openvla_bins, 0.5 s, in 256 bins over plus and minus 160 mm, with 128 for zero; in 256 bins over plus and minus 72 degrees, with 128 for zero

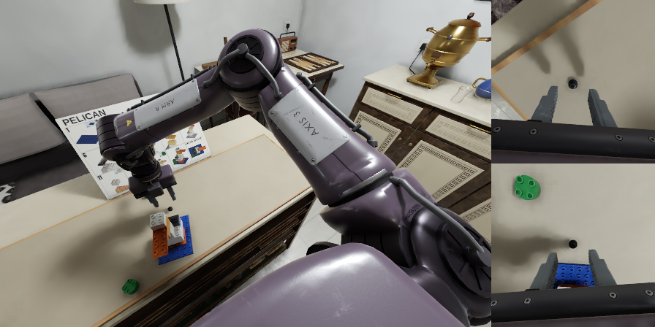R -261 116 580, 0 69 73, 88 -34 32, 44. L -573 356 382, -1 68 73, 3 -73 68, 43. Base. Camera 581, 0 -68 -73

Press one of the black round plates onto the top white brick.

128 137 137 128 128 128 101 128 128 128 128 128 128 99 128 128 128
